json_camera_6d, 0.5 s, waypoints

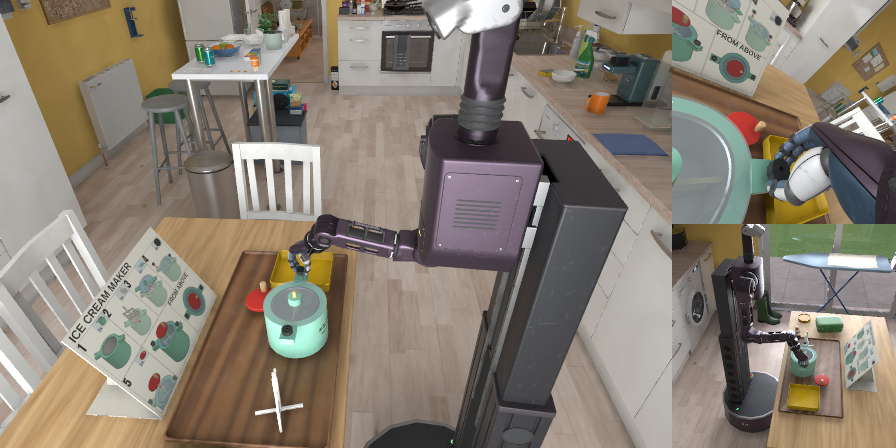R -100 131 1245, 2 83 56, -76 -35 55, 21, tips 13 22 105, 20 56 105, 5 55 105, -8 34 52, -17 33 47. Base. Camera 956, -2 -83 -56
{"arm": {"position": [-0.100, 0.131, 1.245], "rotation": [-0.651, 0.442, -0.617, -0.759, -0.352, 0.548], "gripper": 0.021, "thumb": [0.013, 0.022, 0.105], "index": [0.020, 0.056, 0.105], "middle": [0.005, 0.055, 0.105], "ring": [-0.008, 0.034, 0.052], "little": [-0.017, 0.033, 0.047]}, "base": [0.000, 0.000, 0.000]}

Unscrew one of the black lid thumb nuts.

{"arm": {"position": [-0.099, 0.131, 1.245], "rotation": [0.450, 0.490, -0.746, -0.892, 0.271, -0.361], "gripper": 0.005, "thumb": [0.013, 0.038, 0.100], "index": [0.019, 0.048, 0.103], "middle": [0.005, 0.048, 0.102], "ring": [-0.008, 0.034, 0.048], "little": [-0.018, 0.034, 0.043]}, "base": [0.000, 0.000, 0.000]}
